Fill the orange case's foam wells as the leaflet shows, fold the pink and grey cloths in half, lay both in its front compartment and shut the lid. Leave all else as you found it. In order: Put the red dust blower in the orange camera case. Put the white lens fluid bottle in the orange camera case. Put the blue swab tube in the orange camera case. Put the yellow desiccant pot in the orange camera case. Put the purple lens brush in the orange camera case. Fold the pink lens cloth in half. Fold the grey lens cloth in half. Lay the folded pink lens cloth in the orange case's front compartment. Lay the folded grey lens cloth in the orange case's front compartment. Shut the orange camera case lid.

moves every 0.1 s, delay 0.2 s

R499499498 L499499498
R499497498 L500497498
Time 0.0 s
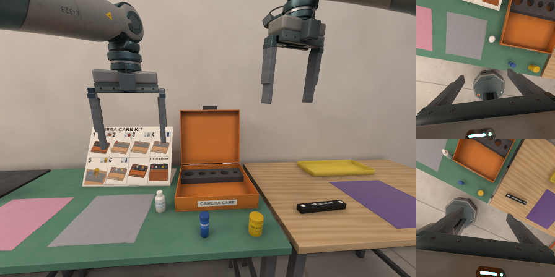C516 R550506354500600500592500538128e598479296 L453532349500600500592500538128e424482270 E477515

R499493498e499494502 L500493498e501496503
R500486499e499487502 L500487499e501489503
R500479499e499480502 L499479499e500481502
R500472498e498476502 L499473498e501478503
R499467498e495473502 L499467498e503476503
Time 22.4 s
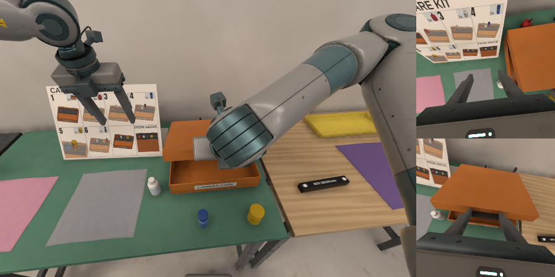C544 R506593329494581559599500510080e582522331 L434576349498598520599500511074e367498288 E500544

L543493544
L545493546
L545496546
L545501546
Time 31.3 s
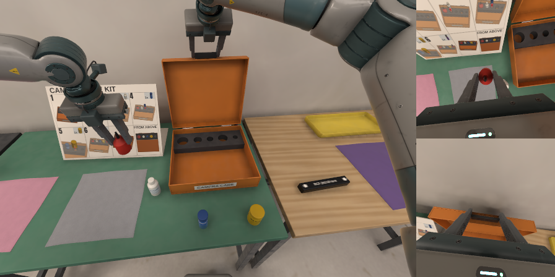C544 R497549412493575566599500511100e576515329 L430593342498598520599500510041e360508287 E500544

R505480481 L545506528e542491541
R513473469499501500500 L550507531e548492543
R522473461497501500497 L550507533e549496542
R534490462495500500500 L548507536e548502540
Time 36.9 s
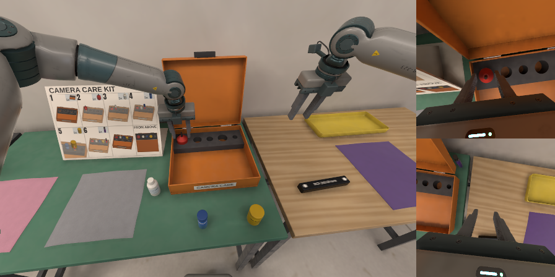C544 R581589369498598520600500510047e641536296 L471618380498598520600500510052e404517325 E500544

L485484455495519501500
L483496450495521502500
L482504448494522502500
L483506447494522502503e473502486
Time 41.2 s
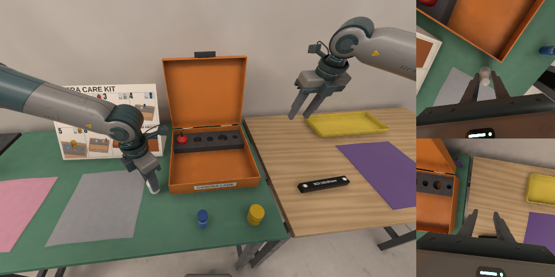C544 R581589370498598520600500510047e642536296 L452622322501600500572499430035e375520310 E500544

L511447519500492501500e511472495
L520463532500486500500e523479507
L526479542500482500500e531488517
L530491549500479500500e538494524
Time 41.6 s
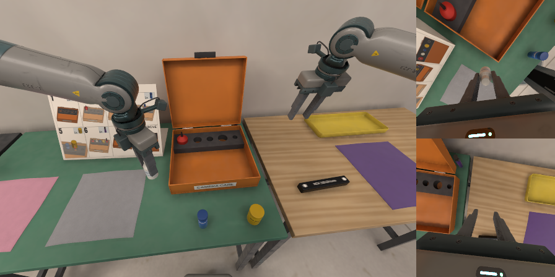C544 R581589370498598520600500510047e642536297 L455604328500600500577500437035e378509307 E500544

L530496551501478500500e540499526
L530497551501478500500e540501525
L530498550501478500500e541503524
L530498550501478499500e542505523
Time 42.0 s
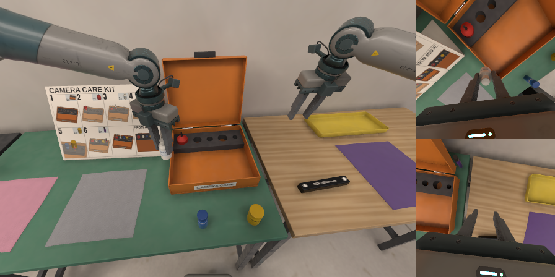C544 R581589370498598520600500510047e641536296 L466602345500600499591500459035e391507315 E500544

L530499550502478500500
L530499551502478500500
L530499551501478500500
L529505549501479499500
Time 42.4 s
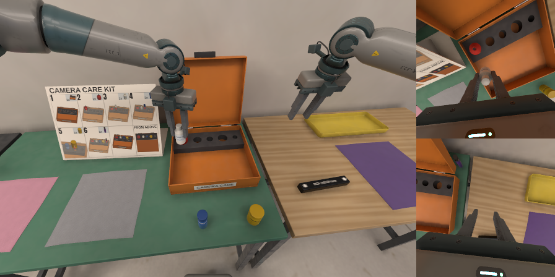C544 R581589370498598520600500510047e641536296 L476601363499600499599500484035e406509323 E500544

L527514545501481500500
L519528532502486500500e535523516
L510538518502492500500e522525513
L502539507e511523510
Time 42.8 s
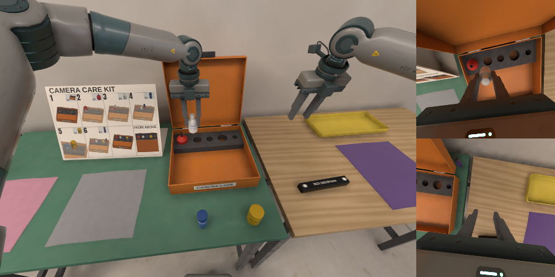C544 R581589370498598520600500510047e641536296 L486606379500600499600501507035e421515329 E500544

L499533501
L498520499
hold
L499501499
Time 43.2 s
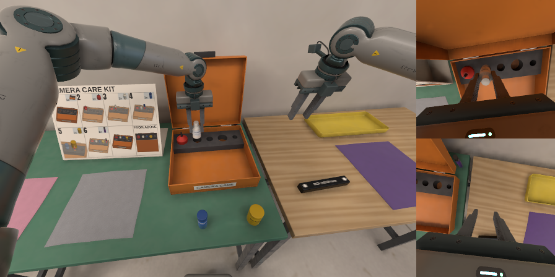C544 R581589369498598520600500510047e641536296 L487618381500600500599500510035e423521332 E500544

hold
hold
L500506499
L501513498
L501518498
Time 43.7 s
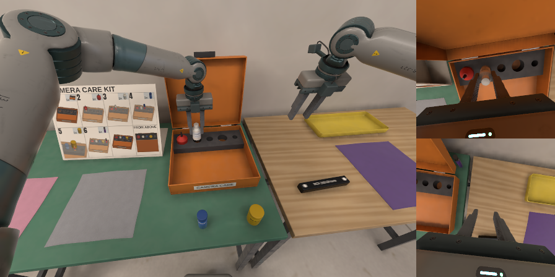C544 R581589369498598520600500510047e641536296 L487618381500600500599500510035e423522332 E500544

L500519499
L500518499
L499517499
L499512499
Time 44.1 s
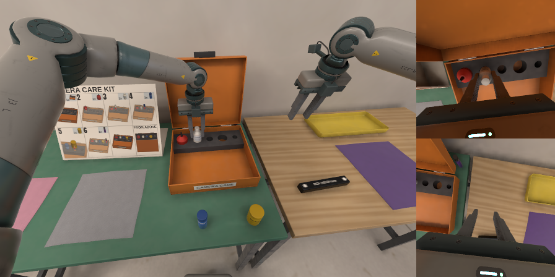C544 R581589369498598520600500510047e641536296 L488625381500600500599500510035e424526333 E500544

L499505499
hold
hold
L499500499500500500510
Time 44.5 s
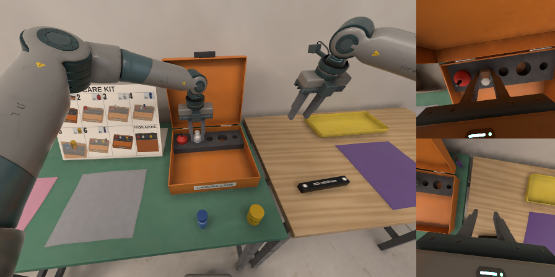C544 R581589369498598520600500510047e641536296 L488628381500600500599500510035e424528333 E500544

L499500499500500500506
hold
hold
L499491499
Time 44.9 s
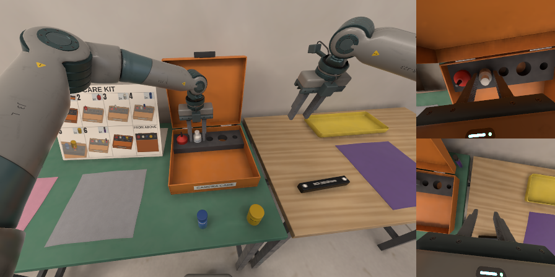C544 R581589370498598520600500510047e641536296 L488629381500600500599500510041e424528333 E500544

L499478499
L499461498e498479494
L500446496e498472492
L500445485500500500503e495467489
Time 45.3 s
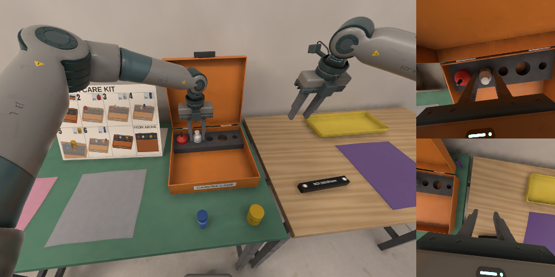C544 R581589369498598520600500510047e641536296 L488625381500600500599500510041e424524332 E500544

L502457467e490468487
L503476449e487472487
L505491438e488476488
L505500433499500500503e490480489
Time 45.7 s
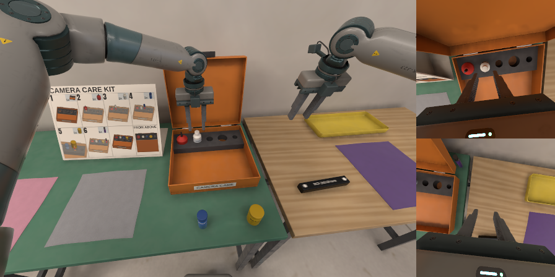C544 R581589369498598520600500510047e641536296 L488608374500600501599500510044e420512328 E500544

L505504431e494483491
L504505431e497485492
L504505431e500486493
L504505432499500500504e505485493
